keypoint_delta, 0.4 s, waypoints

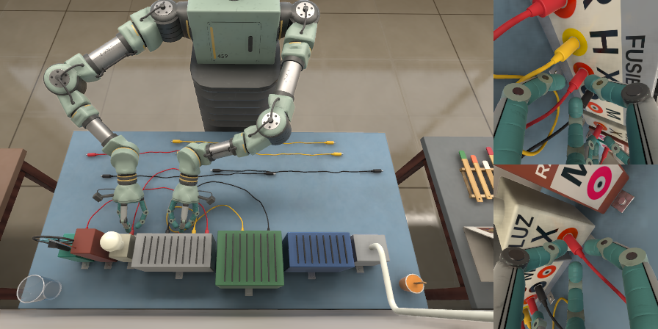R -379 947 229, -1 61 -79, 0 79 61, 23, tips 0 -20 146, 17 10 147, -17 9 146. L -211 948 230, -18 58 -80, 22 -76 -61, 25, tips 0 20 147, 19 -11 147, -17 -10 147. Base. Camera 1007, 1 90 44, 100 -1 0

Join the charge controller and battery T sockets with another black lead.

R492461562421522529448522537t500500500i500500499m499500501 L546459570586532525585522522t500500499i498501499m499500500
